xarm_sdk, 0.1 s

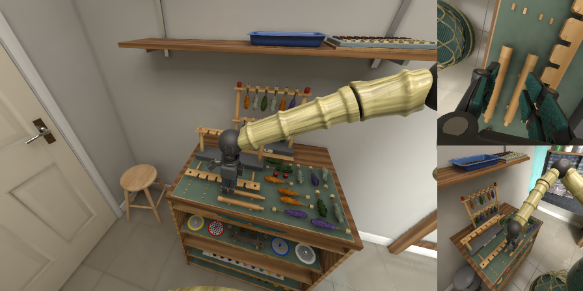R 588 72 97, 5 -1 -100, 100 -5 5, 42. Camera 135 18 646, 78 17 -60, 21 -98 0
arm.set_servo_cartesian([588.1, 72.1, 96.7, 177.3, 0.4, 87.0])
arm.set_gripper_position(318)

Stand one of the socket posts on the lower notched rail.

arm.set_servo_cartesian([575.2, 71.1, 87.5, 180.0, 0.1, 86.5])
